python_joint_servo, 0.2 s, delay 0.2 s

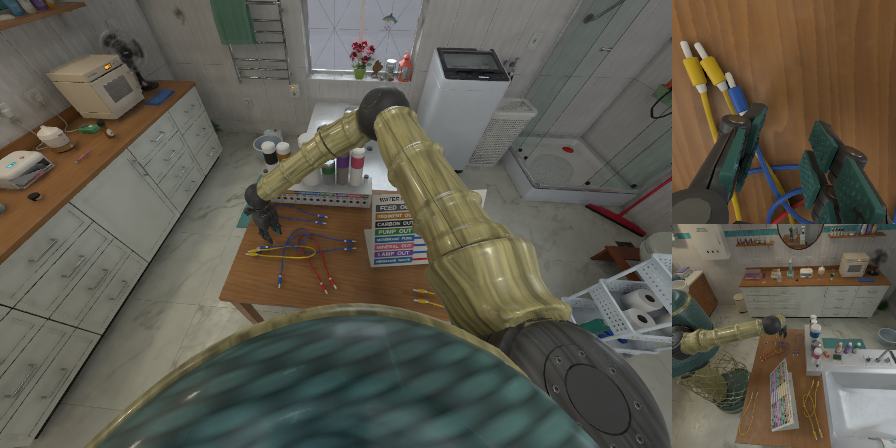R joints 96 10 49 87 -82 -49 34, 748 58 859, 3 1 -100, 63 -78 1, 42. Torso joints 816. Base. Head -18 52. Camera 123 -24 1658, 59 -19 -79, -31 -95 0
arm.servo_j([1.671, 0.179, 0.852, 1.523, -1.440, -0.862, 0.590])
arm.gripper.move(0.042)
torso.move(0.816)
base.move(0.000, 0.000, 0.000)
head.move(-0.312, 0.908)

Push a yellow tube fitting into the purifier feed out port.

arm.servo_j([1.689, 0.192, 0.864, 1.621, -1.482, -0.871, 0.430])
arm.gripper.move(0.035)
torso.move(0.825)
